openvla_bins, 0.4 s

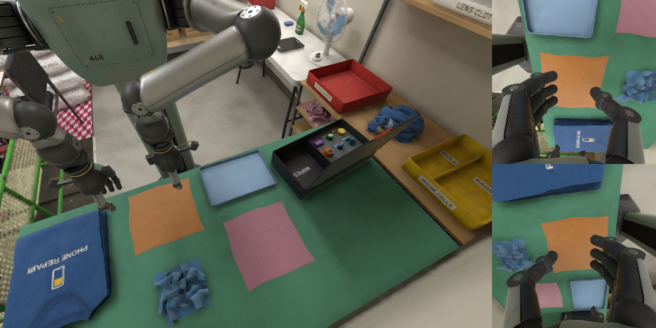R -416 102 683, 0 59 81, -36 -75 55, 52, tips 0 -36 145, 23 34 146, 0 34 146, -23 34 146. L -228 42 732, 0 59 81, 36 76 -55, 52, tips 0 35 145, 23 -34 146, 0 -34 146, -23 -34 146. Base. Camera 820, 0 -59 -81

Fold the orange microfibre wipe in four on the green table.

128 150 158 128 128 128 106 128 128 128 128 128 128 128 128 128 128 128 128 126 150 158 128 128 128 105 128 128 128 128 128 128 128 128 128 128 128 128 128 128 128
